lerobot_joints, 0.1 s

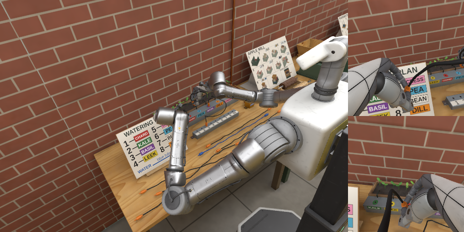R joints 55 12 -45 99 20 -90 91, 689 97 244, 9 46 -88, 97 -24 -3, 2, tips 18 38 122, 19 63 124, 7 49 68, -11 47 60. L joints 19 53 -2 129 52 -80 58, 599 327 274, 14 -43 -89, -98 -16 -8, 2, tips 17 -37 122, 19 -63 124, 7 -49 67, -11 -47 60. Torso joints 763. Base. Camera -227 740 1003, 70 -38 -60, -55 -83 -12
{"right_j1.pos": 54.9, "right_j2.pos": 12.1, "right_j3.pos": -45.2, "right_j4.pos": 99.0, "right_j5.pos": 19.8, "right_j6.pos": -89.7, "right_j7.pos": 90.5, "right_grip.pos": 2, "right_thumb_x.pos": 17.6, "right_thumb_y.pos": 37.8, "right_thumb_z.pos": 121.9, "right_index_x.pos": 19.0, "right_index_y.pos": 63.1, "right_index_z.pos": 123.8, "right_middle_x.pos": 7.1, "right_middle_y.pos": 49.2, "right_middle_z.pos": 67.6, "right_ring_x.pos": -11.1, "right_ring_y.pos": 47.2, "right_ring_z.pos": 60.3, "left_j1.pos": 18.6, "left_j2.pos": 53.0, "left_j3.pos": -2.3, "left_j4.pos": 129.1, "left_j5.pos": 51.5, "left_j6.pos": -79.7, "left_j7.pos": 58.5, "left_grip.pos": 2, "left_thumb_x.pos": 17.5, "left_thumb_y.pos": -37.1, "left_thumb_z.pos": 121.9, "left_index_x.pos": 19.1, "left_index_y.pos": -62.6, "left_index_z.pos": 123.8, "left_middle_x.pos": 7.0, "left_middle_y.pos": -48.8, "left_middle_z.pos": 67.3, "left_ring_x.pos": -11.1, "left_ring_y.pos": -46.7, "left_ring_z.pos": 60.4, "t1.pos": 762.9, "forward.pos": 0.0, "left.pos": 0.0, "turn_left.pos": 0.0}

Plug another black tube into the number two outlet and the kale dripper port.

{"right_j1.pos": 56.5, "right_j2.pos": 12.5, "right_j3.pos": -48.0, "right_j4.pos": 96.5, "right_j5.pos": 20.7, "right_j6.pos": -85.7, "right_j7.pos": 93.8, "right_grip.pos": 0, "right_thumb_x.pos": 17.6, "right_thumb_y.pos": 46.9, "right_thumb_z.pos": 118.7, "right_index_x.pos": 21.2, "right_index_y.pos": 52.9, "right_index_z.pos": 118.9, "right_middle_x.pos": 7.1, "right_middle_y.pos": 49.2, "right_middle_z.pos": 67.7, "right_ring_x.pos": -11.1, "right_ring_y.pos": 47.2, "right_ring_z.pos": 60.4, "left_j1.pos": 17.4, "left_j2.pos": 53.2, "left_j3.pos": 0.2, "left_j4.pos": 128.1, "left_j5.pos": 53.9, "left_j6.pos": -78.6, "left_j7.pos": 57.7, "left_grip.pos": 0, "left_thumb_x.pos": 19.5, "left_thumb_y.pos": -48.1, "left_thumb_z.pos": 117.8, "left_index_x.pos": 20.3, "left_index_y.pos": -54.5, "left_index_z.pos": 120.6, "left_middle_x.pos": 7.0, "left_middle_y.pos": -48.1, "left_middle_z.pos": 67.5, "left_ring_x.pos": -11.1, "left_ring_y.pos": -46.6, "left_ring_z.pos": 60.5, "t1.pos": 764.6, "forward.pos": 0.2, "left.pos": 0.0, "turn_left.pos": 0.0}
